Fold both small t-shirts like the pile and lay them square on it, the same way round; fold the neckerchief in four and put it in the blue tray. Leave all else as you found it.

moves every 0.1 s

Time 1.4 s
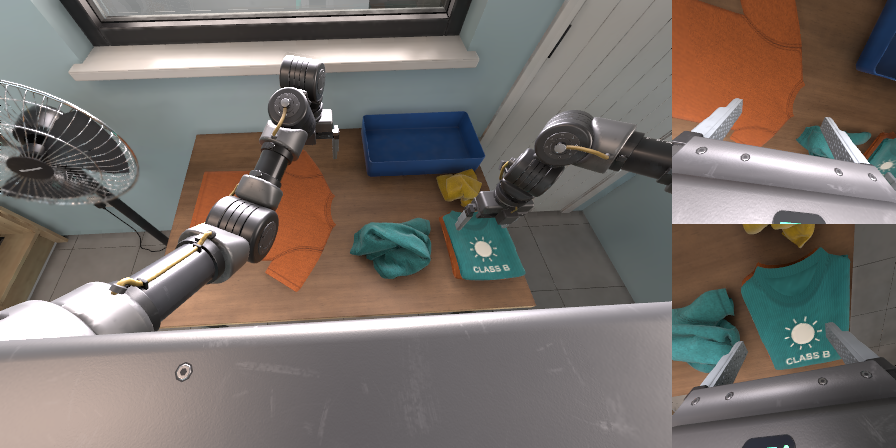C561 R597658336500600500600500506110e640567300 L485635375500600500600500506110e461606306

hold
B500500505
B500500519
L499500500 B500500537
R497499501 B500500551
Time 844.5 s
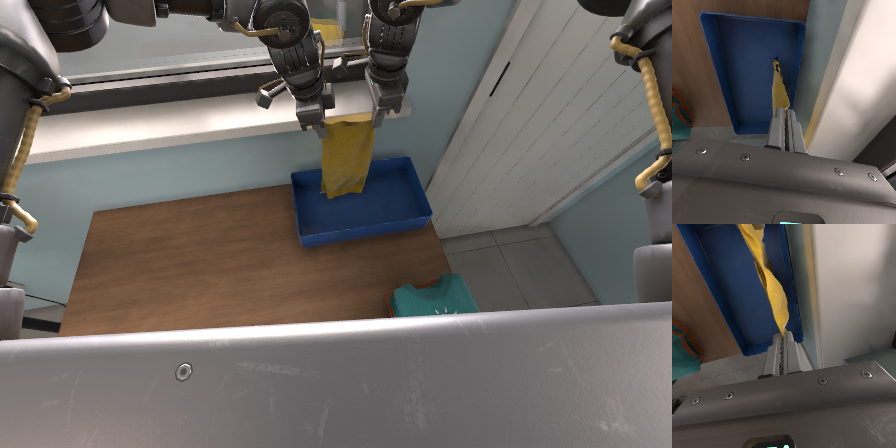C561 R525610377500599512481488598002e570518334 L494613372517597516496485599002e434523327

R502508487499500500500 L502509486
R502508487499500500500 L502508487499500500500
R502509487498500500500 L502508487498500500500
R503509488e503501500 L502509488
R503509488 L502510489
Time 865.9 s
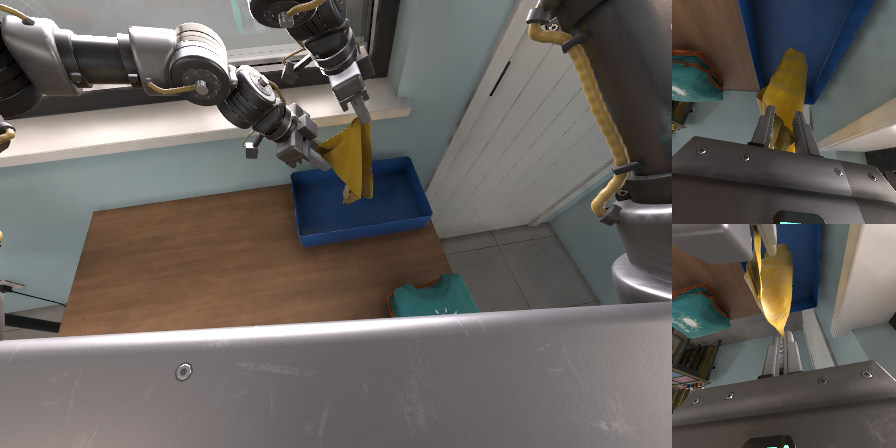C561 R516592361541591507481500598002e532502319 L497616355559580511495490599026e402540323

hold
hold
hold
hold
hold
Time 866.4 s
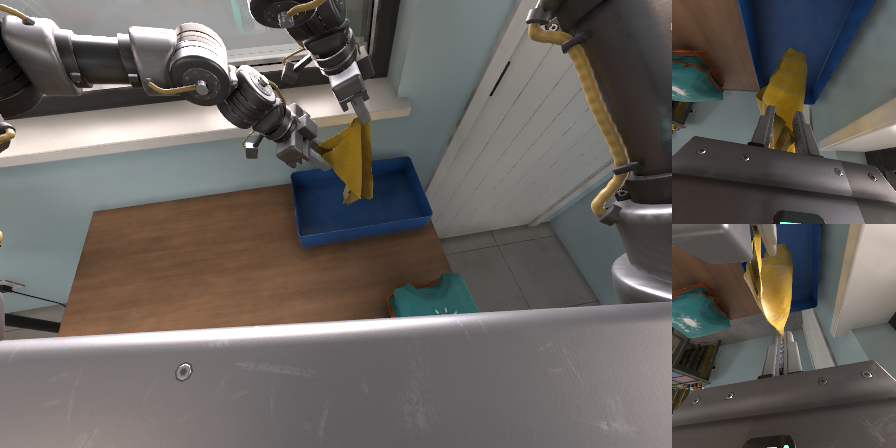C561 R516592361541591507481500598002e532502319 L497616355559580511495490599026e402540323

hold
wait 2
L501501499501500500500
L501501500502500497500
L500500500502500494500
L499499500502500491500
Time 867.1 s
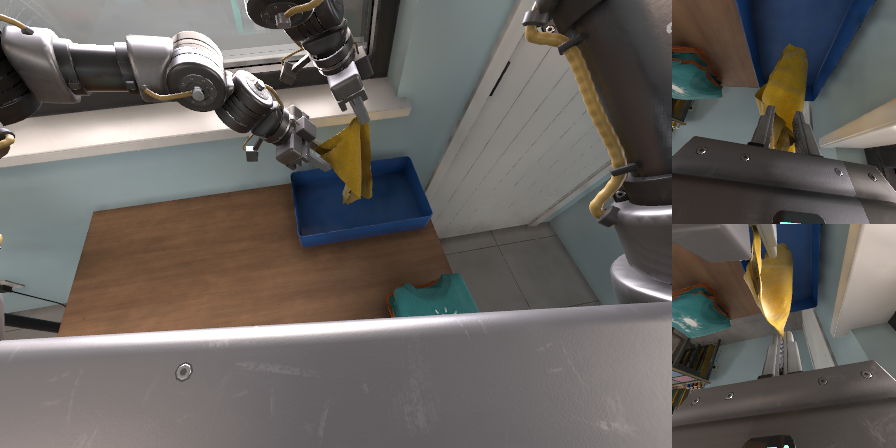C561 R516592361541591507481500598002e531502319 L497616355563577512495489599026e399543322

L499500500502500489500
L500500500502500488500
L500500500502500490500
L500499500501500492500
L501499500501500495500
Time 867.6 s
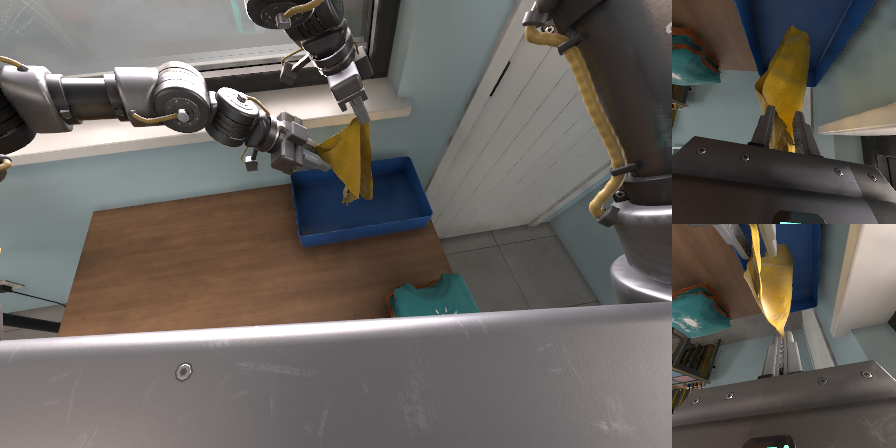C561 R516592361541591507481500598002e531502319 L497616355575564514493486599026e391552318

hold
hold
hold
hold
hold
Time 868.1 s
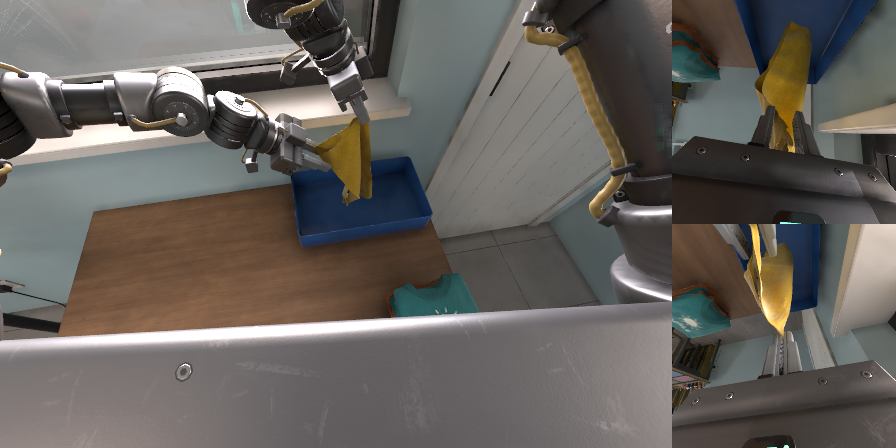C561 R516592361541591507481500598002e531502319 L497616355576563515492486599026e390553318

hold
hold
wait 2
L501498500500500497496
L501497501500501495490
L501496501501501494500
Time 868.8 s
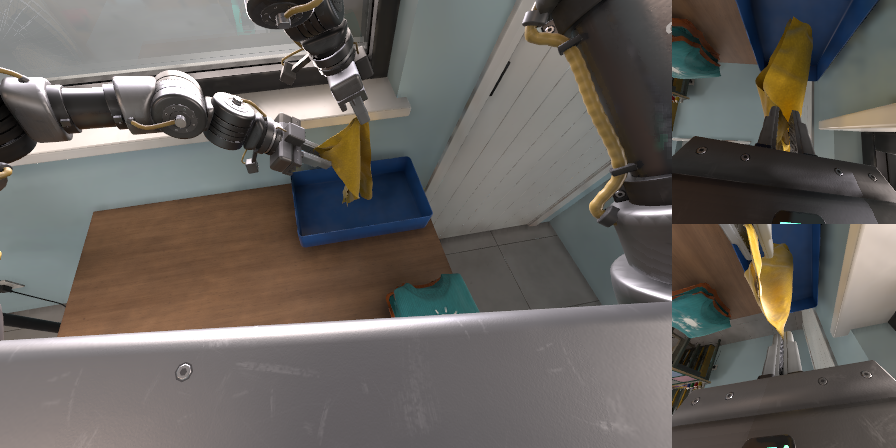C561 R516592361541591507481500598002e531502319 L497615355579560514492486599016e390554317

L501496501501500493496
L501496500501500494500
L501497501501500495500
hold
L501499500
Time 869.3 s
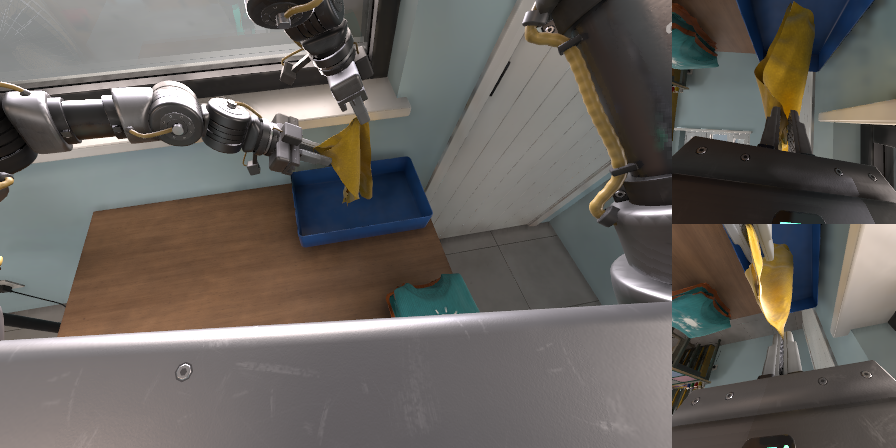C561 R516592361541591507481500598002e531502319 L498614356583553515491485599012e387558315

hold
L501500499500500500494
L500500500500500500494
hold
L500500500500500500495
hold
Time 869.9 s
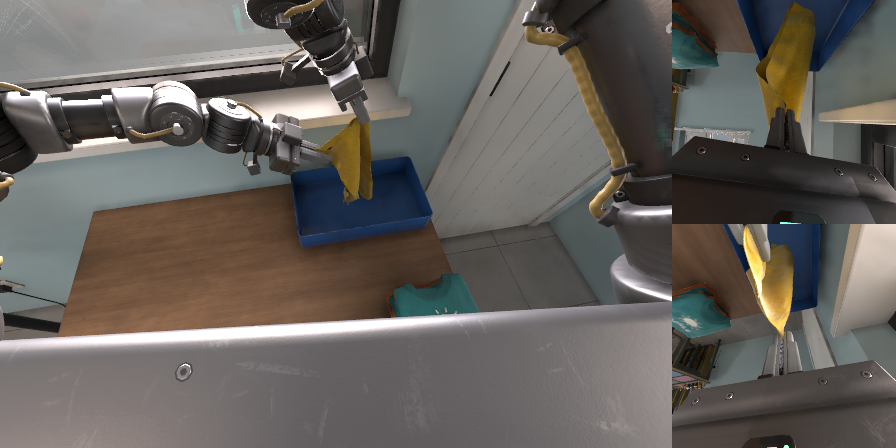C561 R516592361541591507481500598002e531502319 L498614356584553515491485599003e387558315

hold
hold
hold
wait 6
R501500500 L500499500500500501500
R502500500500500501500 L499499500500499503500
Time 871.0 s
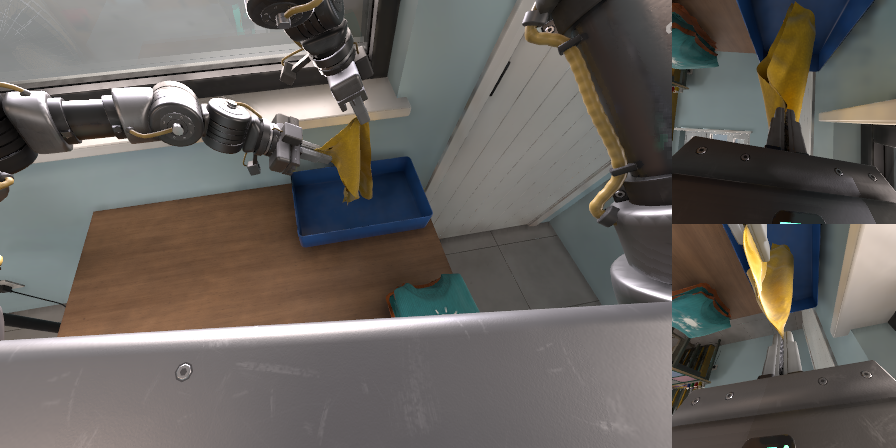C561 R516592361541591507481500598002e531502319 L498614356583553515491485599002e387558315

R503501501500500503500 L499498500499499505500
R504502501500500505500 L498497501499499508500
R505503502500500507500 L497495501499499511500
R507503502500499507500 L497494502499499512500
R507503503500499508500 L497494501499499513500
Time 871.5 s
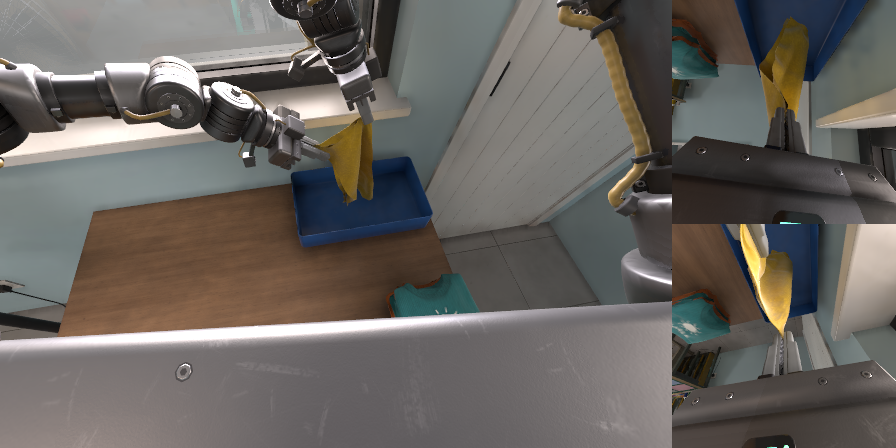C561 R518593362534594508481499598002e540501322 L496612356575565516491486599002e391550318

R506503502500499508500 L497494501499499514500
R506503502500500508500 L497493502499499514500
R506503502500500508500 L498492502498499514500
R507503503500500508500 L499491502498499514500e526469508
R506503502500500507500 L500491502499499514500e528469507
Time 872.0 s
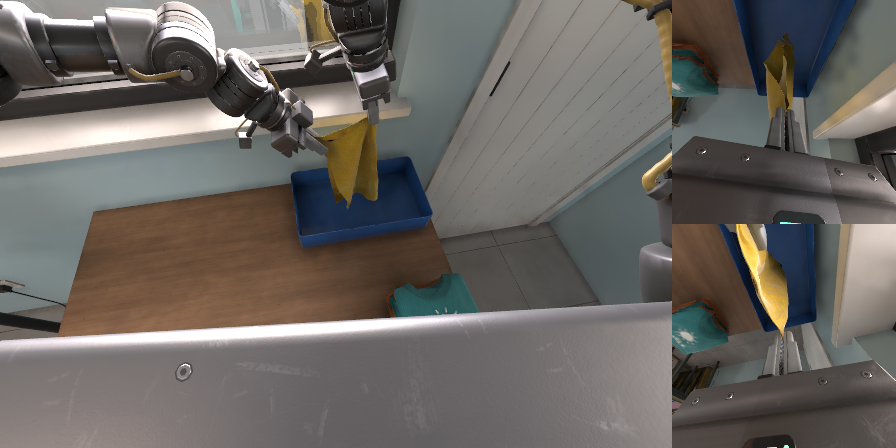C561 R521595363520598508481496598002e554500325 L495609357557581515493487599002e401536322

R506503502500500508500 L500491502499499513500e528470505
R506503502500499508500 L500491501499499513500e529473504
R506503502501499508500 L500490502499500513500
R506503502501500507500 L501490502499500514500
R507503502500500508500 L502490503499499514500
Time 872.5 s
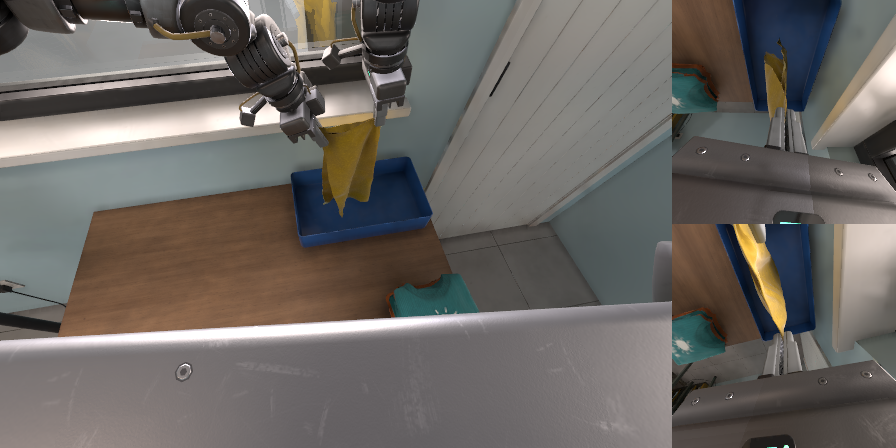C561 R524597364507599509481493598002e567502327 L495604358537592514495487599002e415522324

R507503503500500508500 L503490503499499513500
R506503502500500507500 L503491502499500512500
R505503502500500505500 L503492502499500510500
R502501501500500504500 L502494501499500507500
R501501501 L500496501500500504500
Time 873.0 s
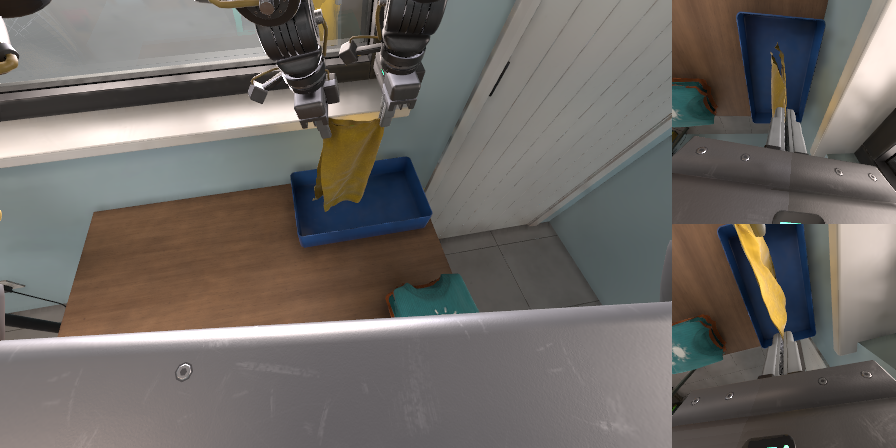C561 R526598365496600508482491598002e576504327 L496600359519597512496488599002e430514324

R500500500 L500499500500500502500
hold
L500500500
hold
hold
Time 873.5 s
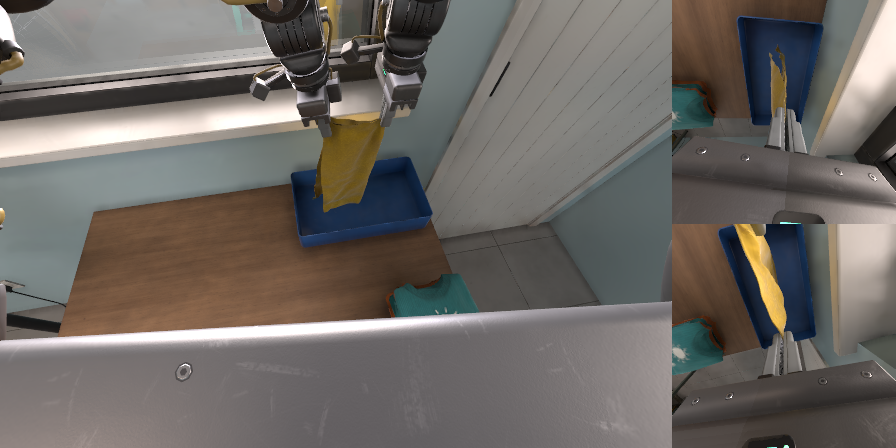C561 R527598365496600508482491598002e578504327 L497599360517598512497488599002e432513324

hold
hold
hold
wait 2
L500501500500500499500
L500503500501500498500
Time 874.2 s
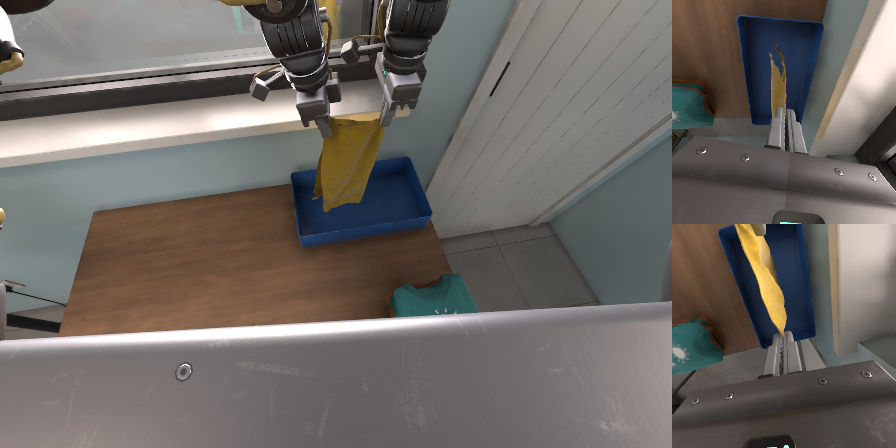C561 R527598365496600508482491598002e577504328 L497600360518598512496488599002e431514324

R500500500 L500504500501500497500
R501500500 L500504500501500496500
L500504500500501496500
L500504500500501497500
R500500500 L500502500
